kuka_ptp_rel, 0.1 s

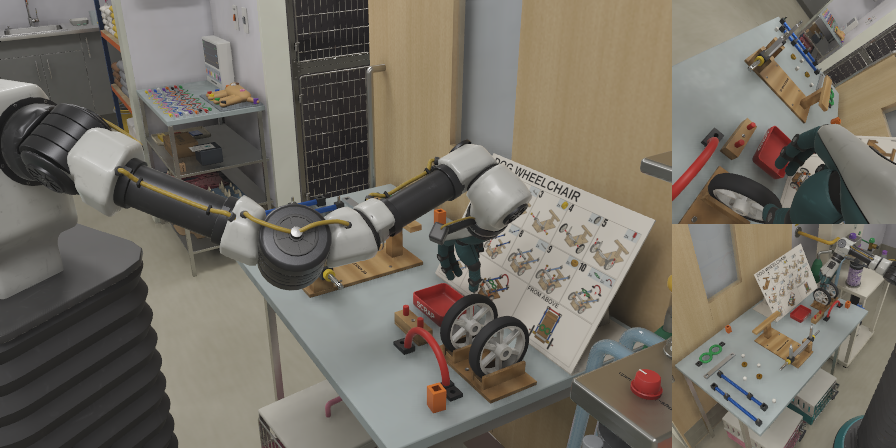R joints 31 59 62 85 -90 -83, 442 -584 170, 15 -9 -98, 50 86 0, 39, tips 15 20 125, 23 74 126, 6 74 125, -10 40 66, -21 39 59. Torso joints 436. Base. Camera -473 -964 734, 74 52 -42, 56 -83 -5

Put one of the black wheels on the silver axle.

PTP_REL {A1 1.13, A2 -1.18, A3 -2.40, A4 -1.49, A5 0.08, A6 -1.79}
GRIP(38.8)
